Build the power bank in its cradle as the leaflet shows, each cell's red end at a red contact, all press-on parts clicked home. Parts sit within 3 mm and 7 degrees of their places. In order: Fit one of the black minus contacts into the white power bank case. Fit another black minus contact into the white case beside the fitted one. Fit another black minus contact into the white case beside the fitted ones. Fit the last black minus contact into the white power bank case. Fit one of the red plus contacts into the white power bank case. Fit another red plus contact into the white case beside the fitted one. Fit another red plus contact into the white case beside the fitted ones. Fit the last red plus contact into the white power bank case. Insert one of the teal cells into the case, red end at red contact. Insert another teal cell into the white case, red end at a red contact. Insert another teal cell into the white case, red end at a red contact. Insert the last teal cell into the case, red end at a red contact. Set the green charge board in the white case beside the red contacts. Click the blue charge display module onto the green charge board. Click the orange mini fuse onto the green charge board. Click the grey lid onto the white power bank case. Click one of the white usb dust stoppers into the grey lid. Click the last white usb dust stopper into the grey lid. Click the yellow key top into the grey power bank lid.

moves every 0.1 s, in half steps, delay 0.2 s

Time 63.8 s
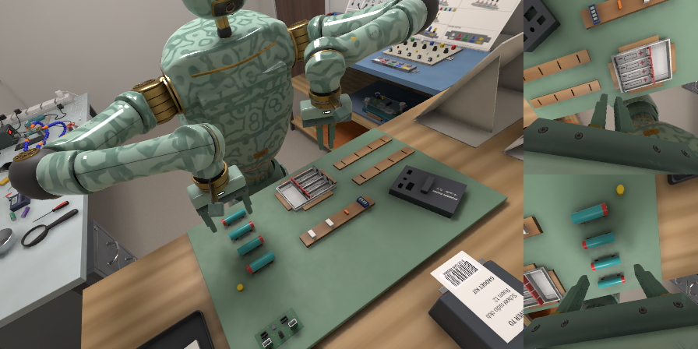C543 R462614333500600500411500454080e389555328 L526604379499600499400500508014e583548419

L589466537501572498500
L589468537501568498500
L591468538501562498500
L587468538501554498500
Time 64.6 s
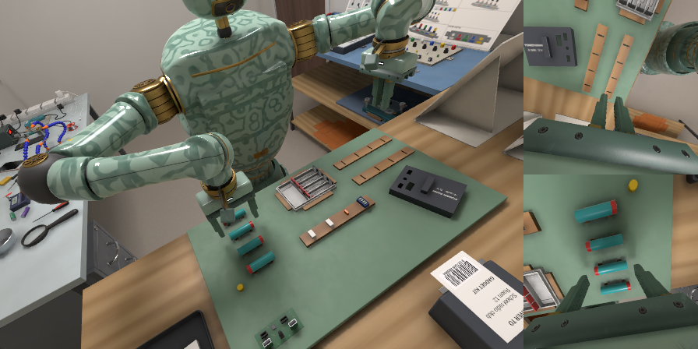C543 R464618333500600500413500451080e392557327 L562591394499600499445500583014e596554453

L512494507501504498500
hold
hold
hold
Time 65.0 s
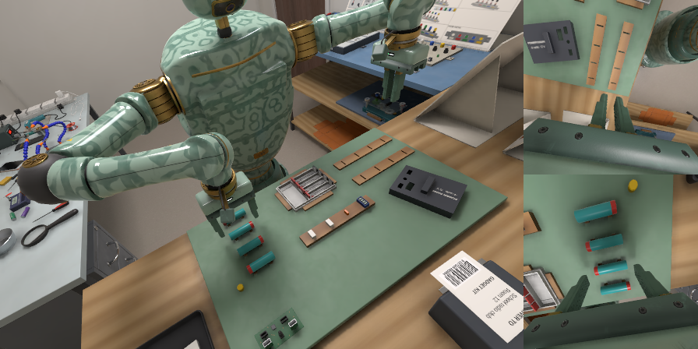C543 R464618333500600500413500451080e392557327 L567589396500600500451500587014e597554458

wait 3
R500512500
R501524498
R499524497
R498516499497502501500
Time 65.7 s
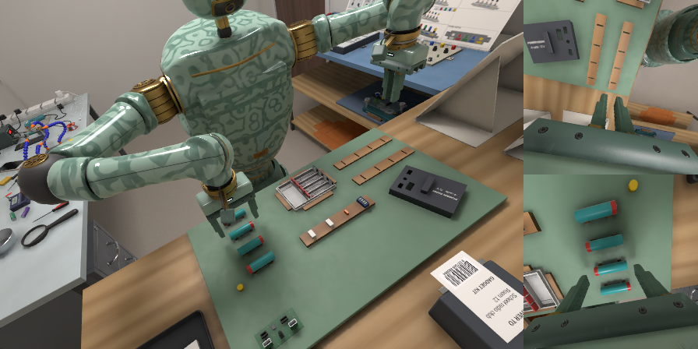C543 R464619333500600501413500451080e392558327 L567589396500600500451500587014e597554458

hold
R501500503500500500500
hold
R500500500500500500460
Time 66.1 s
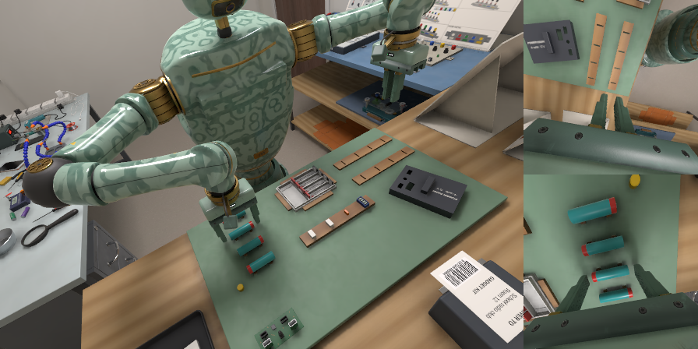C543 R463623332500600500412499452080e392560327 L567589396500600500451500587014e597554458

R500500500500500500460
R499500502500500500460
R499498502500500500490
R499498502500500500490
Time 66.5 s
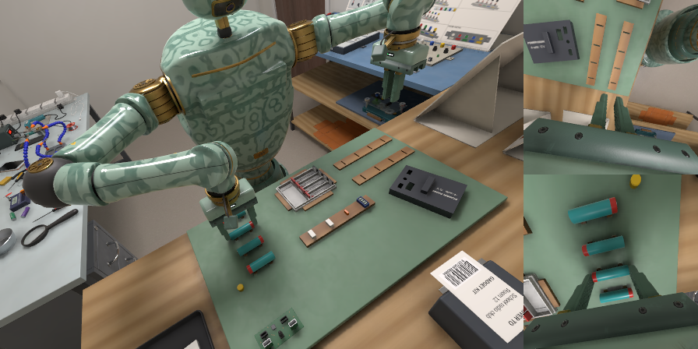C543 R464623333500600500412500452063e392560327 L567589396500600500451500587014e597554458

R500500500500500500490
L500498500
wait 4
R502474504
R510450506498504499500
R526446515500530500500
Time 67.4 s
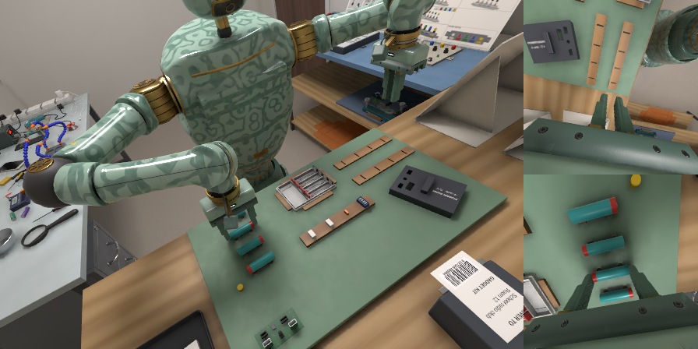C543 R464623333499600500412499452063e392560327 L567589396500600500451500587014e597554458

R542454524500560500500
R550474526500574500500
R548490525500576500500
R544498523500578500500
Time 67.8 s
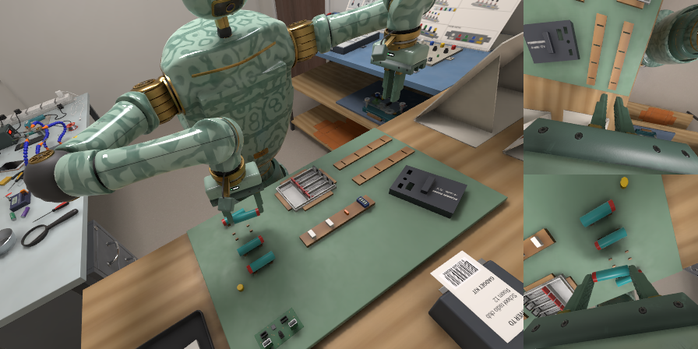C543 R471612336500600500402500480063e398556326 L567589396500600500451500587014e597554458

R541498521498576499500
R539500520498576499500
R537500521498578499500
R537500521498578499500
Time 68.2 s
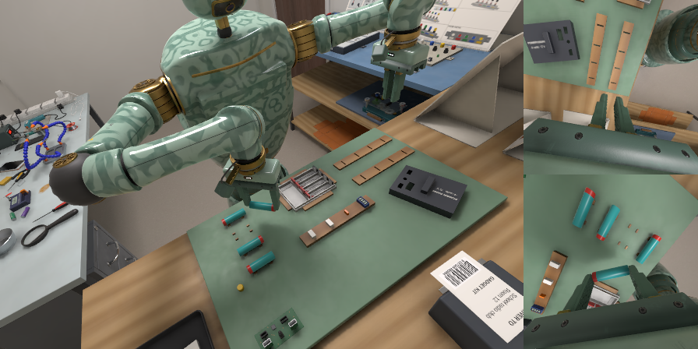C543 R480612341499600500407499537063e409558324 L567589396500600500451500587014e597554458

R536498518498578499500
R536498518500576500500
R536498518498576499500
R535500520498578499500e541528505
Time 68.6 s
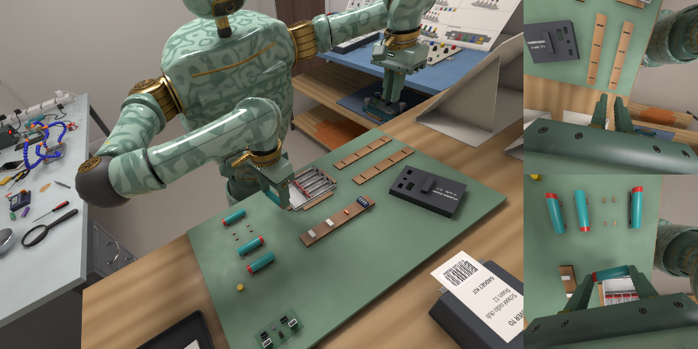C543 R488612345500600500443500582063e419561324 L567589396500600500451500587014e597554458

R533500519498576499500
R535500520500578500500
R538498519500578500500
R539498520498576499500
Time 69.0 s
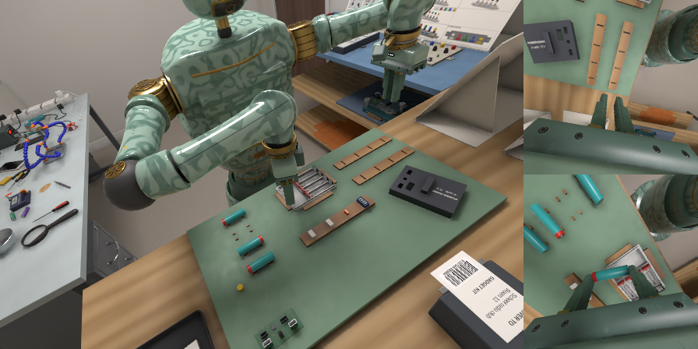C543 R496612349500600500498500600063e428566325 L567589396500600500451500587014e597554458

R543500522498576499500
R544500523500576500500
R546502524500576500500
R544516523498570499500e544510520
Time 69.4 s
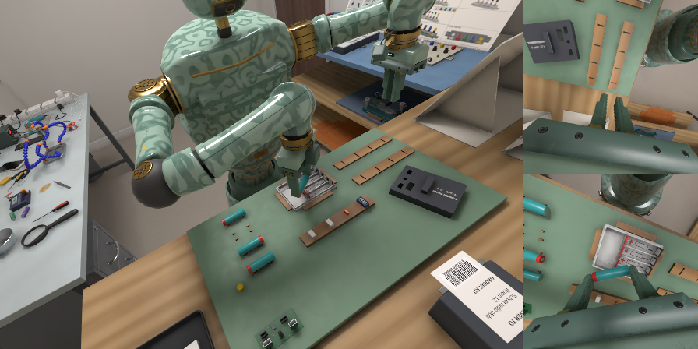C543 R505612353500600500554500584063e438570328 L567589396500600500451500587014e597554458

R538528522498560499500e536510518
R523530513498536499500
R507526504500514500500
R500514500
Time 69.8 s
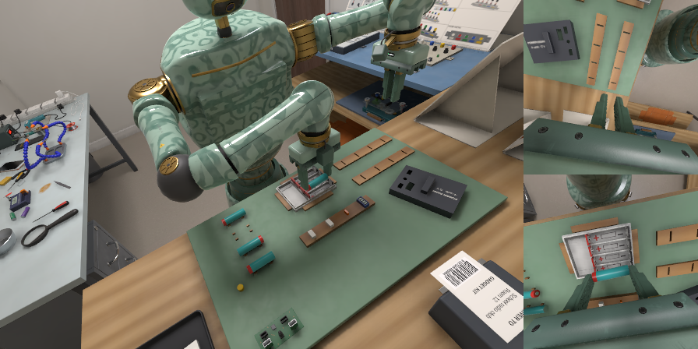C543 R514616357500600500587500550063e447573332 L567589396500600500451500587014e597554458

hold
hold
hold
hold
hold
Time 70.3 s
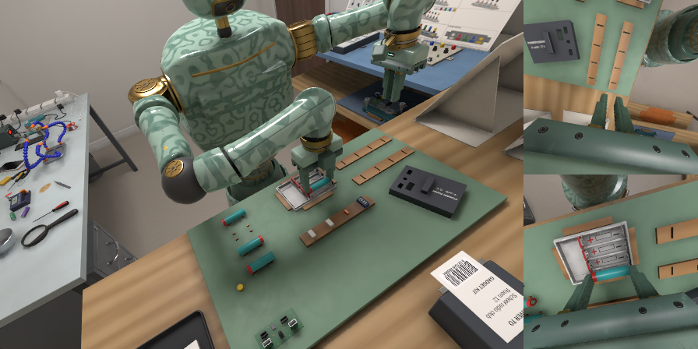C543 R515619357500600500588500548063e448575333 L567589396500600500451500587014e597554458

R500500500
R503502499498498499500
R504502498
hold
R500500500
R499504502
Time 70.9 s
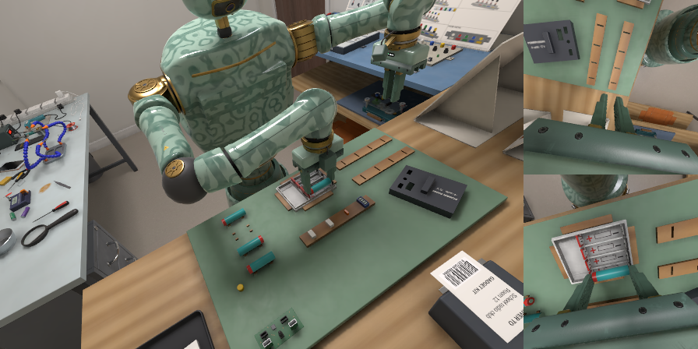C543 R515620357500600499587500548063e448576333 L567589396500600500451500587014e597554458

R499508502
R500508500
R500506500
hold
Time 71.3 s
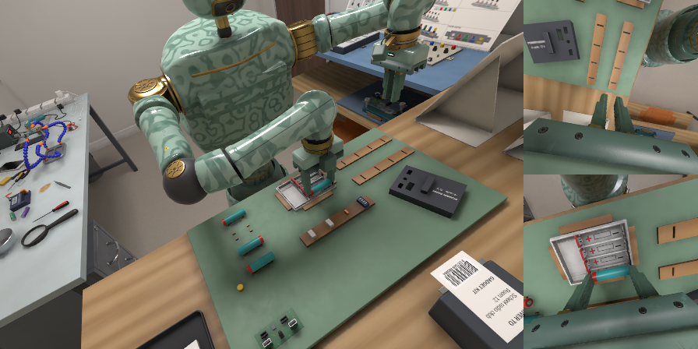C543 R515621357500600499587500548063e448576333 L567589396500600500451500587014e597554458

hold
R499500502500500500510
R499500502500500500509
hold
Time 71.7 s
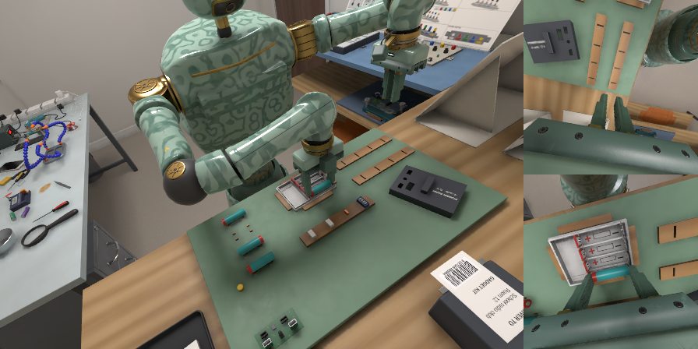C543 R515621357500600499588500548063e448577333 L567589396500600500451500587014e597554458

hold
R497490498
R492470493
R477462476
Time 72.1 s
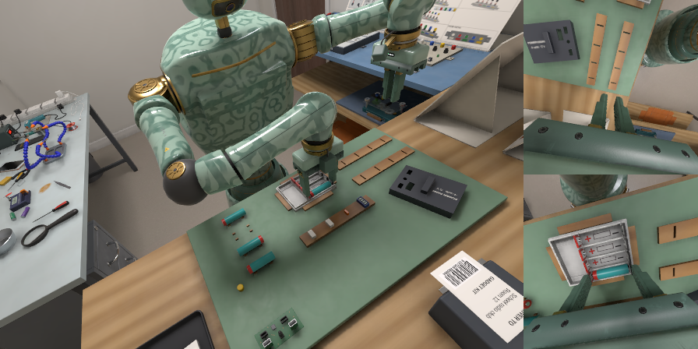C543 R515621357500600500588500548072e448577333 L567589396500600500451500587014e597554458

R457474450502500501503
R442490433502500501504
R437496425
R435498424500500500503
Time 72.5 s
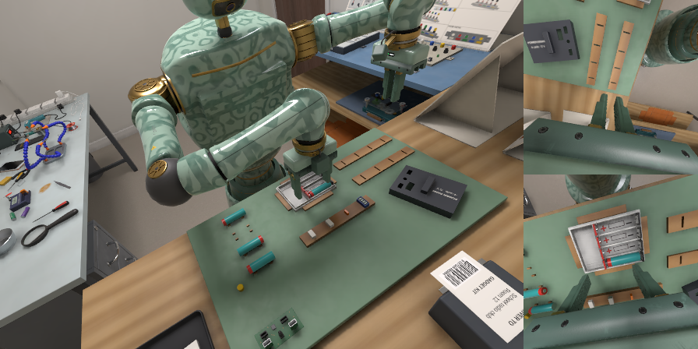C543 R509616349500600500588500548076e442573330 L567589396500600500451500587014e597554458

R437498425
R437500425e430498490
R437500425
R436500427
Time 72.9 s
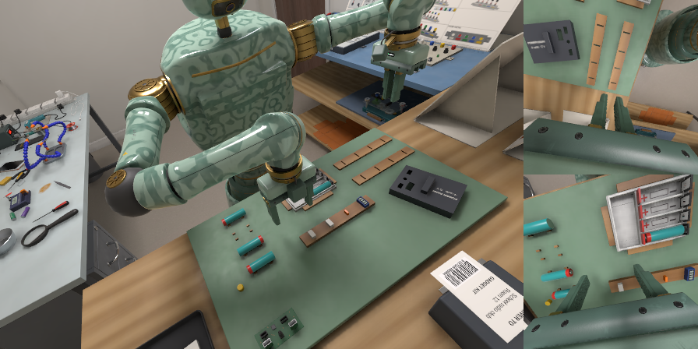C543 R495615333500600500587500548079e426571325 L567589396500600500451500587014e597554458

R439498429
R447502435
R458508449
R472514468
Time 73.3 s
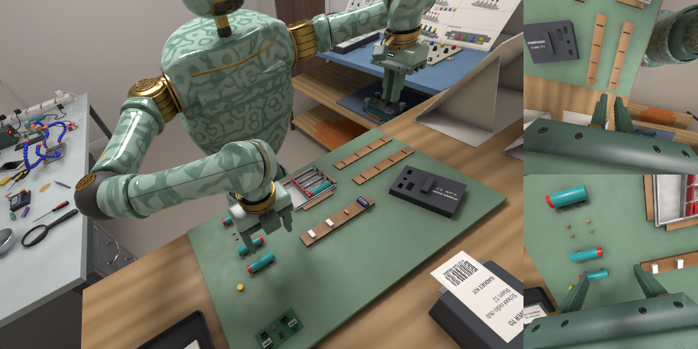C543 R481615317500600500587500548079e412570324 L567589396500600500451500587014e597554458

R486520488
R495516497
hold
R500500500
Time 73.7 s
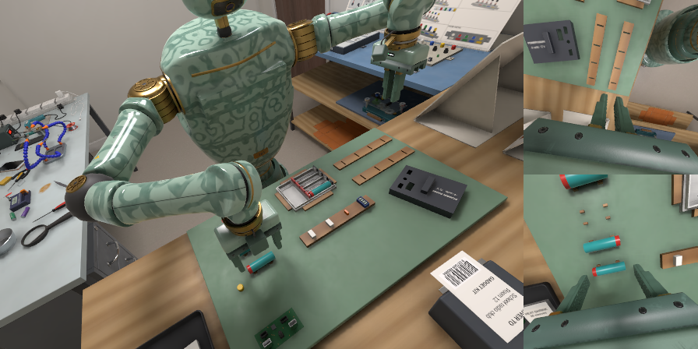C543 R476619311500600500587500549079e406570325 L567589396500600500451500587014e597554458

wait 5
R497508501
R496518500
R496518500
R497512501
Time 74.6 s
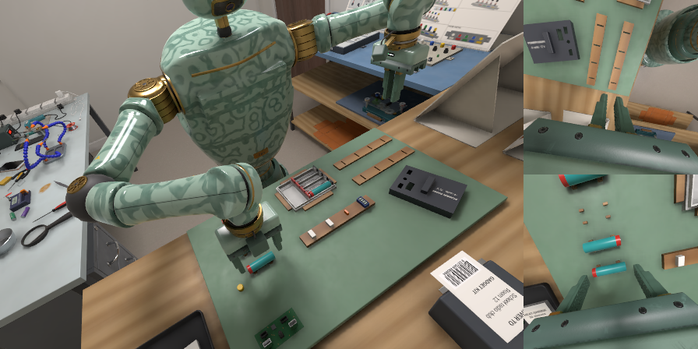C543 R476620311500600500587500548079e406571325 L567589396500600500451500587014e597554458

R499506502
hold
hold
R498498499501500498460
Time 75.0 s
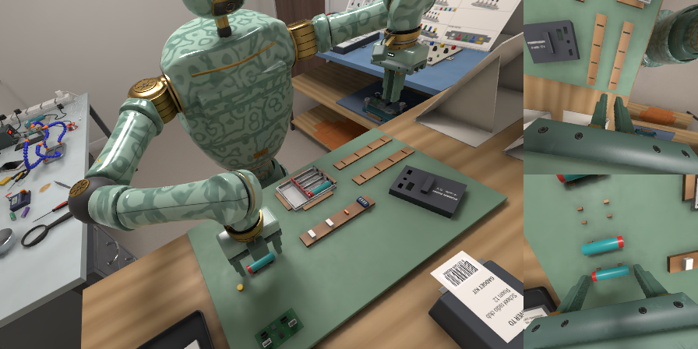C543 R476623311500600500588500548079e405573325 L567589396500600500451500587014e597554458

R500498500501500498460
R499500502500500500460
R499500502500500500490
R499500502500500500490
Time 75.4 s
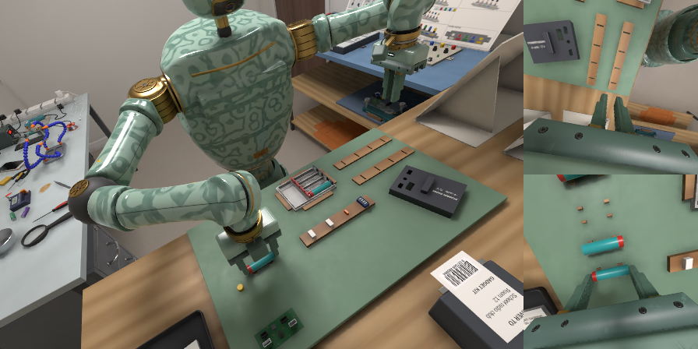C543 R476623310500600500588500548063e405573325 L567589396500600500451500587014e597554458

R499500502500500500490
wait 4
R502474505
R507448513
R525440537
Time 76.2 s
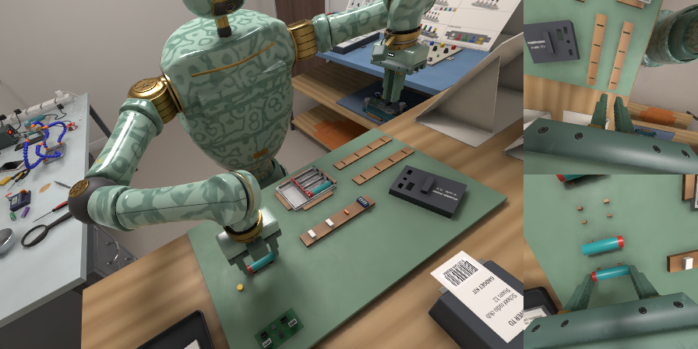C543 R476623310500600500588500548063e405573325 L567589396500600500451500587014e597554458

R542452563
R555472577499500502500
R560490585
R563498588e571516504
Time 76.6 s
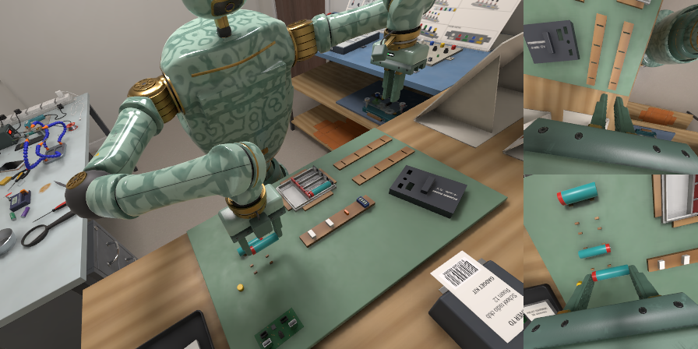C543 R481613318500600500588500548063e409568324 L567589396500600500451500587014e597554458

R562498590
R560500589
R563500588
R561500587
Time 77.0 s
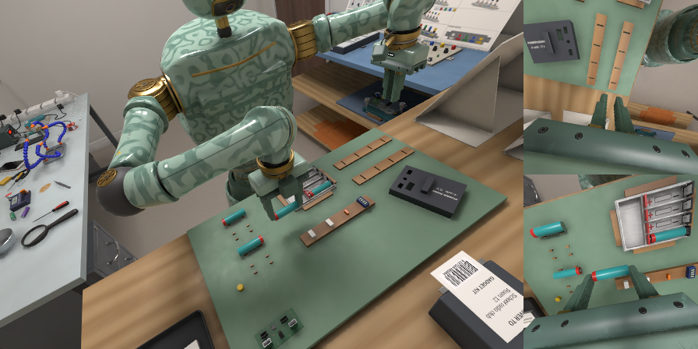C543 R494612337500600500588500548063e425569325 L567589396500600500451500587014e597554458

R557502583
R547516568
R533530547
R517534523
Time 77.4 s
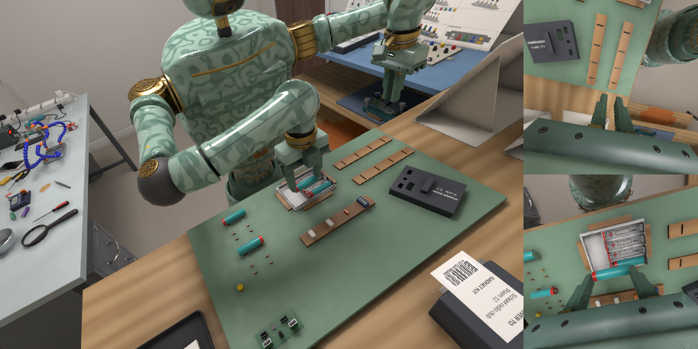C543 R508612355500600500588500548063e442571329 L567589396500600500451500587014e597554458

R505526507
R499514502
hold
hold
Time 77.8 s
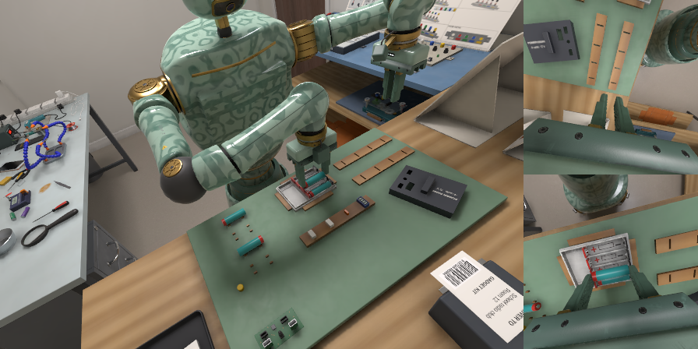C543 R513618362500600500588500548063e448575333 L567589396500600500451500587014e597554458

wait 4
R500500500
hold
R500504500
R500506500
R500508500
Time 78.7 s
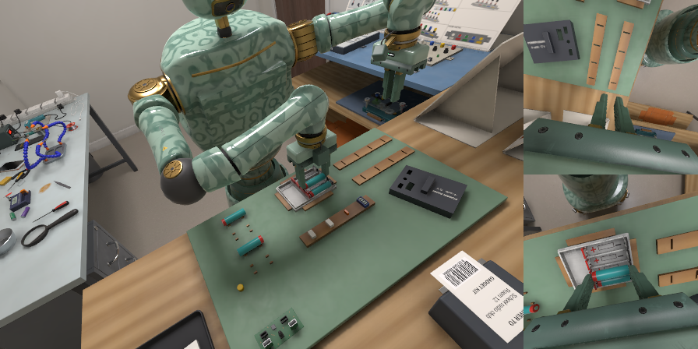C543 R513619362500600500588500548063e447576332 L567589396500600500451500587014e597554458

R501508503
R501506503
hold
hold
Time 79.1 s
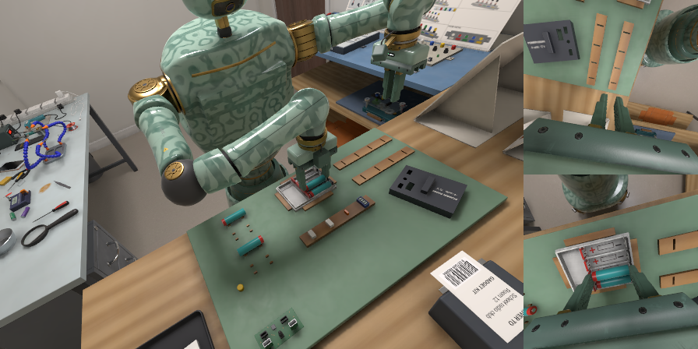C543 R513621362500600500588500548063e447577333 L567589396500600500451500587014e597554458

R498500499499500502510
R498500499499500502509
R499500502
hold
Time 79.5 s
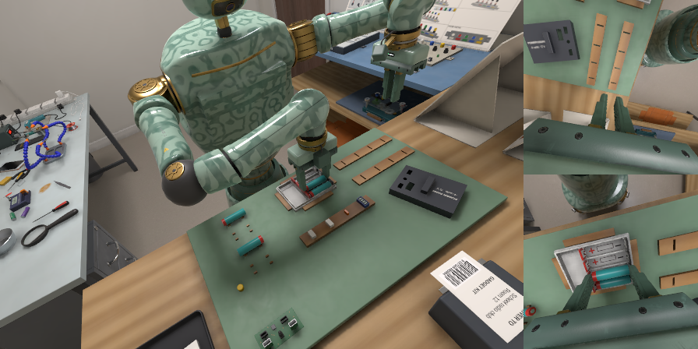C543 R513621362500600500588500548073e448577333 L567589396500600500451500587014e597554458

R497496501
R495480497e497496498
R486464488500500500503
R463470468500500500503
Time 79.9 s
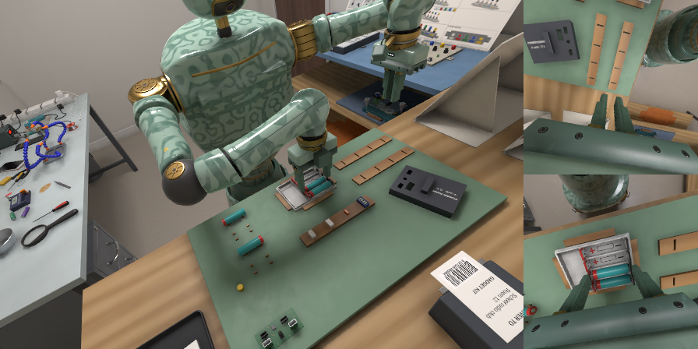C543 R513621362500600500588500548072e448577333 L567589396500600500451500587014e597554458

R443484447
R431494436
R429498435500498500504
R428500436
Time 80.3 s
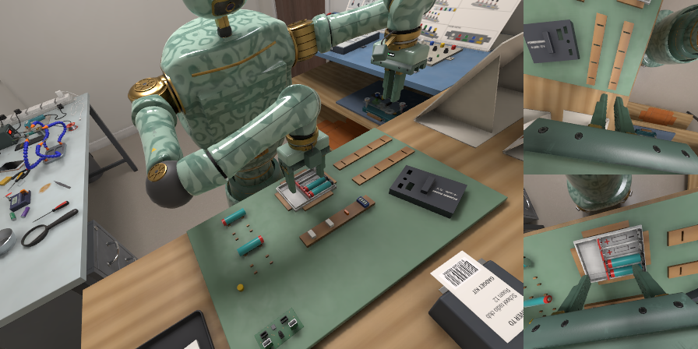C543 R506616355500600500588500548075e439574329 L567589396500600500451500587014e597554458

R427500434
R427498434
R429498435
R431500436
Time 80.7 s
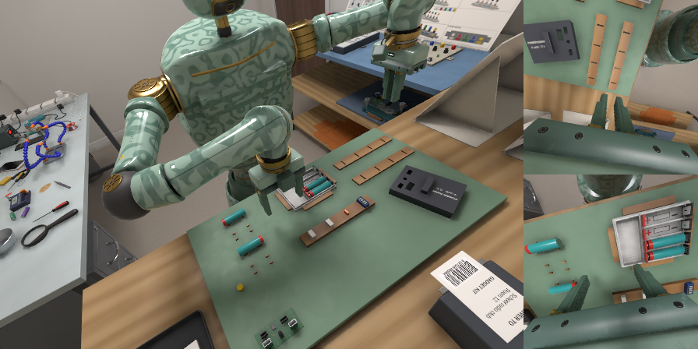C543 R490616340500600500587500549079e420572325 L567589396500600500451500587014e597554458

R435500440e431500504
R447506452500500500500e443504507
R461512464
R479516481
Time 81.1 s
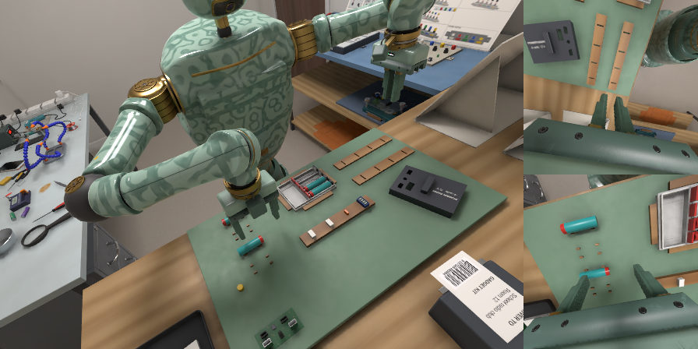C543 R475616326500600500587500549079e403571325 L567589396500600500451500587014e597554458

R492518493 L499500502
R498512499
hold
hold
